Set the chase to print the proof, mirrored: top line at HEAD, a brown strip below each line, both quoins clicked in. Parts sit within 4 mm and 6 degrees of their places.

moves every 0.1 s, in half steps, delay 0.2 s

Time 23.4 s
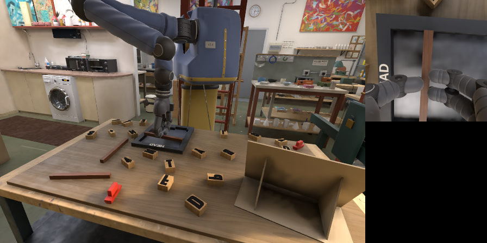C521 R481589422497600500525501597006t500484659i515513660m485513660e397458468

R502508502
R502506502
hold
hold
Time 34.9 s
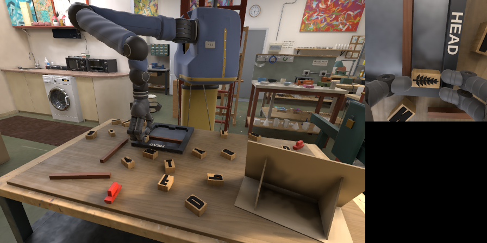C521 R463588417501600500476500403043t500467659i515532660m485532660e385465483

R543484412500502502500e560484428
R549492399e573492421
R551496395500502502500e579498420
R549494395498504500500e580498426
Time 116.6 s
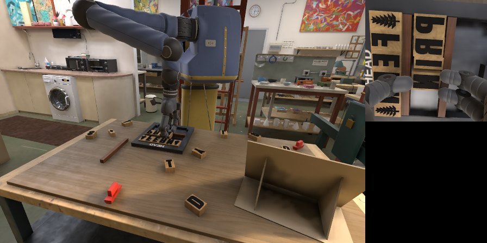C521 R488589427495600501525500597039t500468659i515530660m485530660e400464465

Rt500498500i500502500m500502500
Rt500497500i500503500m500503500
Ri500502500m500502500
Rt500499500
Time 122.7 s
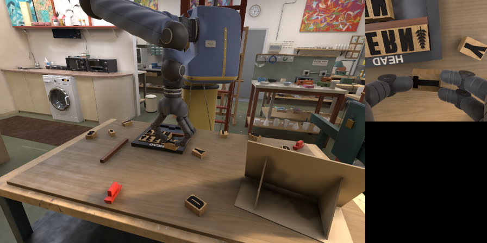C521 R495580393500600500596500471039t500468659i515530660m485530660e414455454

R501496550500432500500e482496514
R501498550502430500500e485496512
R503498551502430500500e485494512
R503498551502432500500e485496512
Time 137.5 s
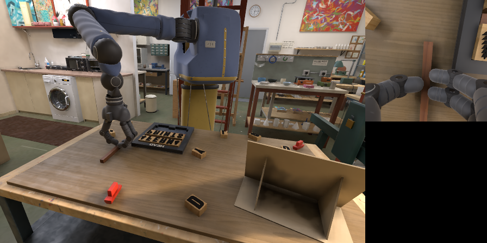C521 R439593405500600500598500479007t500484659i515514660m485514660e382466488

hold
Rt500504498i500497499m500497499
Rt500505497i500496498m500496498
R502496502
R502494502t500506497i500495498m500495498
R502492502
R504480504500498500500t500507496i500494498m500494498
R507466507500494500500
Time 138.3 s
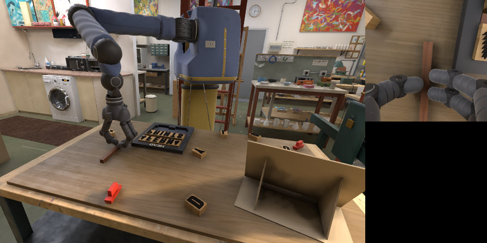C521 R439593405500600500598500479007t500484659i515513660m485513660e382466488

R524458523500478500500
R542460541500458500500
R559462552500442500500t500508495i500494497m500494497
R566466559502434500500e504484496
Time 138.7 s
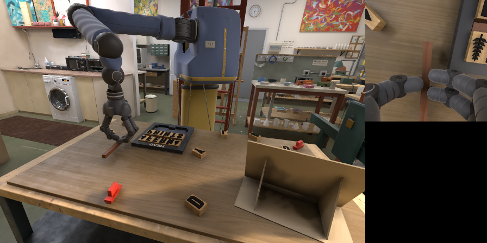C521 R443586408500600499600500491006t500484659i515513660m485513661e380464490

R568480561502430500500e507482491
R568492561502430500500
R570498564502430500500
R570500564502430500500
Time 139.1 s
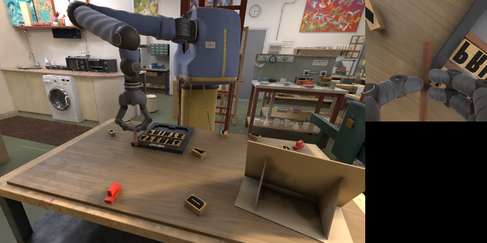C521 R457581420500600499591501541006t500484659i515513660m485513661e381461489

R570498562502430498500
R568500561502432498500e516496478
R560506557500438500500e521494474
R551508548500448500500e516500478
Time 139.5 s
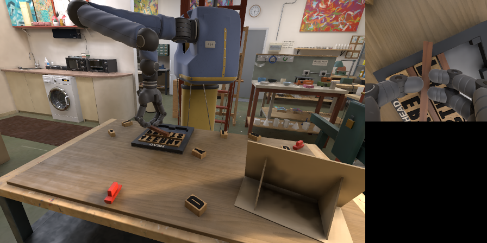C521 R472581434500600500557500582006t500484659i515513660m485513661e385461483

R535510532502466498500e512506485
R518512516502482498500e503506494
R507508509e500506500
hold
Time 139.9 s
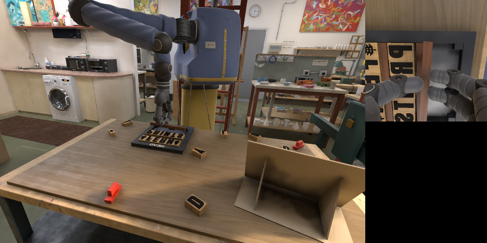C521 R482584442499600500526500596006t500484659i515513660m485513661e388461478

hold
hold
R500500504500500504500
R498504504501500508500
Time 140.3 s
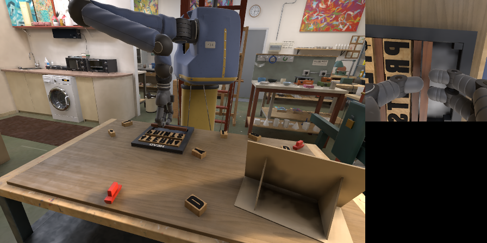C521 R482585443500600500525500597006t500484659i515513660m485513661e389461478

R500510504503500508500
R502512502501500506500
R506508501
R508502501
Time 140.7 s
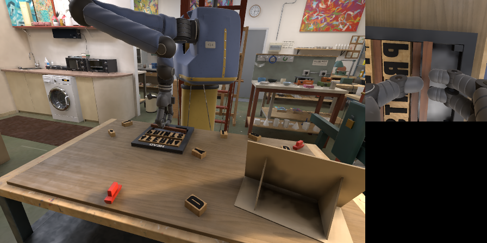C521 R482587443495600501525500597006t500484659i515513660m485513661e392461474

R506502501498500496500
R502504502497500492500
R498504502497500492500
R498502500499500494500
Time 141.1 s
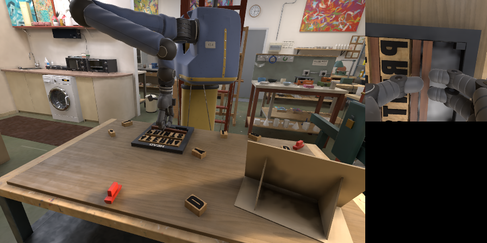C521 R482589443497600500525500597006t500484659i515513660m485513661e391462475

R498500496
R499498492
R499496490
R499496494
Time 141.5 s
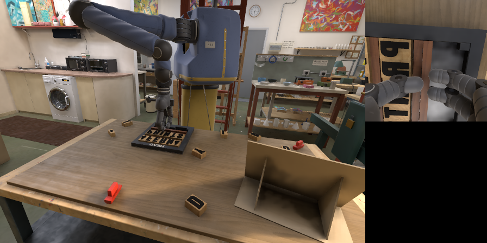C521 R482590441500600500525500597006t500484659i515513660m485513661e389463477

R500496498
hold
hold
R503498510
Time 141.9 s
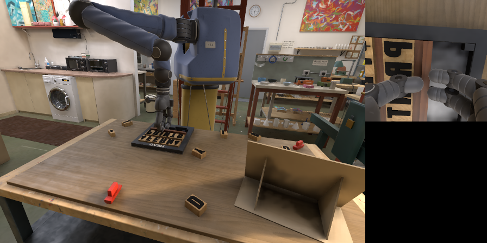C521 R481589440500600500525500597006t500484659i515513661m485513661e389463477

R506498521
R509498531502500498500
R510500539504500498500
R510502541506500499500
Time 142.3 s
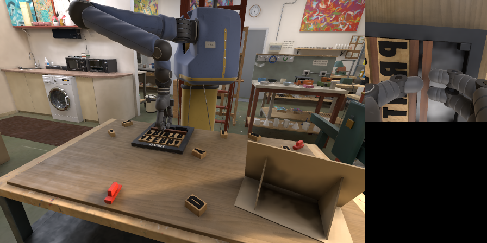C521 R482590444501600501525499597006t500484659i515513660m485513661e389464478

R510504539508500499500e498500502
R509504531508500497500
R506504521508500497500
R503500512
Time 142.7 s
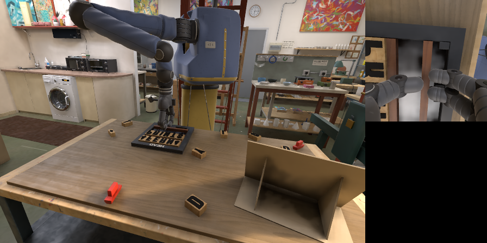C521 R484591451502600506524494597006t500484659i515513660m485513661e389464478

hold
hold
R502498504
Rt500506497i500496498m500496498
Rt500502499i500499499m500499499
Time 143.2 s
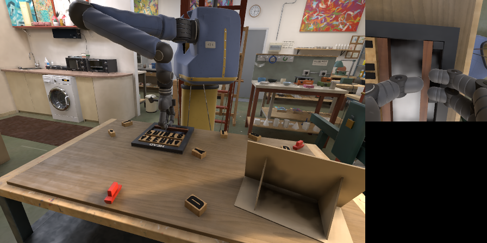C521 R485591453503600508524492597006t500484659i515513661m485513661e388464478

Rt500499500i500501500m500501500
Rt500497500i500503500m500503500
Rt500496500i500504500m500504500
Rt500498500i500503500
hold
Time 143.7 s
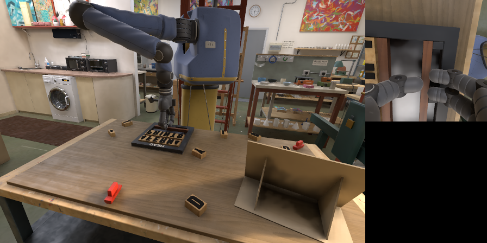C521 R484591453503600508524492597010t500483659i515515661m485514660e388464478

hold
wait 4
R500488502
R496480504498502502500
R475476511492508503500
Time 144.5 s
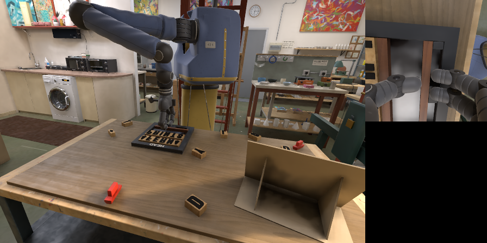C521 R484591453503600508524492597013t500481659i515517661m485517660e388464478

R448478519487514505500t500497500i500504500m500504500
R427482523489518505500t500488501i500512500m500512500
R417486523494520503500t500483502i500517500m500516500
R415492523498520502500t500487501
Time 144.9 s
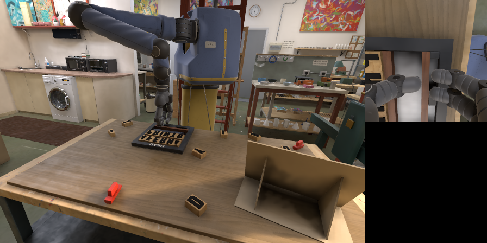C521 R476587455501600502532498595017t500480659i515519661m485519660e379465492

R415496521500522500500i500507499
R415496521500522502500
R415498523500522502500
R415500523500522502500t500500499
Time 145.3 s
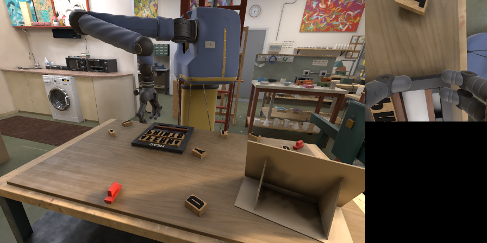C521 R457586459501600500547500588046t500465660i515534660m485533660e367469515

R415500523500520502500
R423502520500518502500
R436504517500516502500
R459506512500510502500
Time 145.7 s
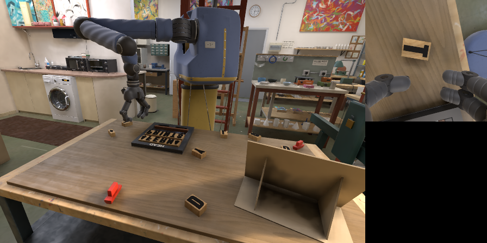C521 R438586464500600500560500580047t500464659i515534660m485534660e361473537

R479508508500506500500
hold
R500498502
hold
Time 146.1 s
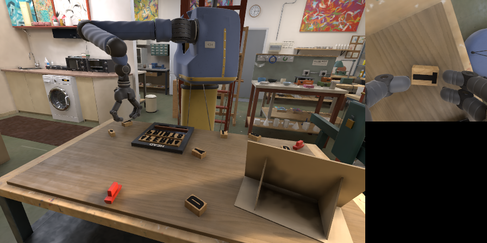C521 R429588466501600500566500575047t500464659i515534660m485534660e360474543

hold
R502502502
R502506502500500502500
R502508504
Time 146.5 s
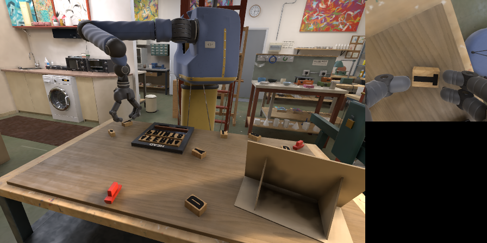C521 R429589466500600500566500575047t500464659i515534660m485534660e360474543

R502508504t500503500i500496501m500495500
R502506502t500504500
R502502502i500495500m500495500
Ri500499500m500499500
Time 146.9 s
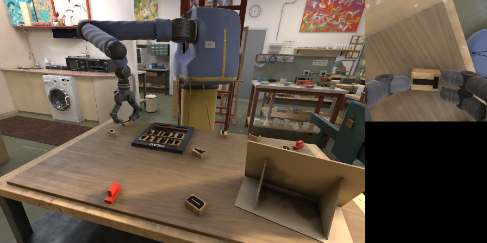C521 R429591466500600500566500575042t500467659i515531661m485530660e360473542

Rt500504499i500498499m500497499
hold
Rt500505498i500498499
Ri500497499m500496499
Rt500506498
Ri500496498m500495498
hold
R502496502t500507497i500495498
R502490502500502500500
R506484501500506500500t500508496m500494497
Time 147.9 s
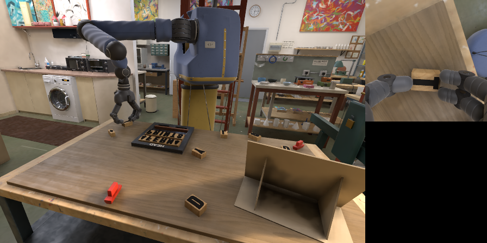C521 R429591466500600500566500575039t500468659i515530660m485529660e360473542

R515482495500524500500
R525482491500544500500t500509496i500494498m500493497
R535482488500558500500
R540482486500568502500t500510496i500493497m500492497
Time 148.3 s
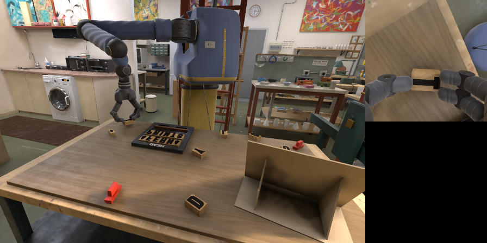C521 R432588465500600500579500562039t500468659i515530660m485530660e361473539

R542482484500570502500
R542484484500570500500
R542484484500572500500t500511495i500491497m500490497
R542484486500572500500
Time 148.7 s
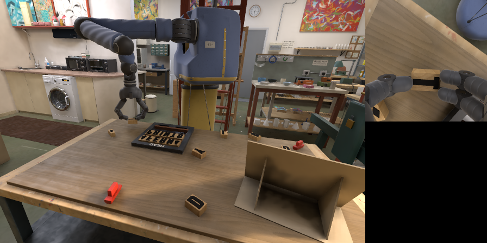C521 R441585461499600500599500514039t500468659i515530660m485530660e363471529

R542484486498572500500t500512494m500490496
R542484484498572500500
R542488484500572500500
R542492484500572500500
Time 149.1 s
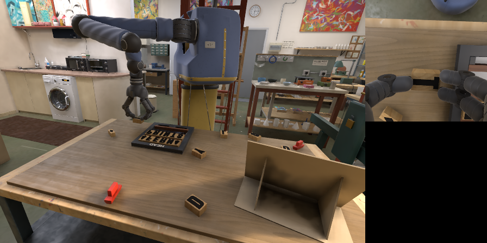C521 R449582457500600500592500460039t500468659i515530660m485530661e366470519

R542494484500572500500
R542498484500572498500
R542498484498572500500
R542498486498572500500
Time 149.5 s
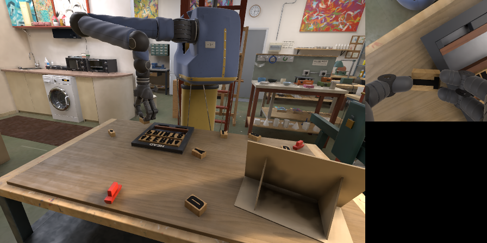C521 R459582453500600500557500418039t500468659i515530660m485530661e371470508

R542500486500572500500
R540500486500570500500
R538500486498564500500
R531500489498554500500
